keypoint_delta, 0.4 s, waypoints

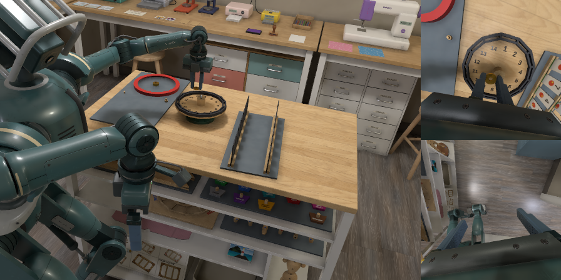R -100 582 565, 0 100 0, 3 0 -100, 110. L -6 699 1445, 1 100 -1, 97 -1 -22, 23. Base. Camera 835, 4 55 83, 100 -7 0

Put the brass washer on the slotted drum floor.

R500500500 L521513487480500505524500493 B500500500
